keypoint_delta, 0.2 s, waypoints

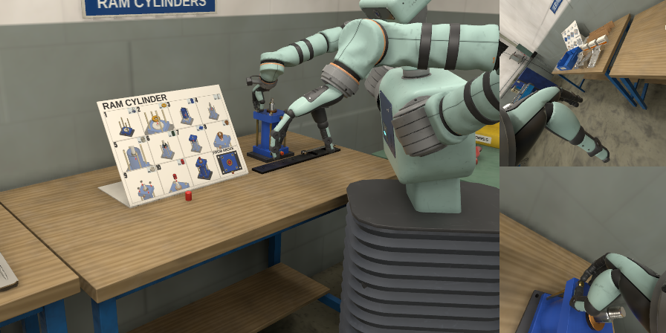R 34 419 1773, 0 100 0, -29 0 96, 5, tips 15 26 90, 15 51 92, 5 36 62. L 93 267 855, 0 100 0, 96 0 26, 81, tips 13 10 103, 18 -89 104, 3 -90 105. Base. Camera 576, 0 33 94, 100 -1 0

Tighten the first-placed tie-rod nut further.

R500501499493499504506499497t500501500i500499500m500500500 L499500500 B500500500
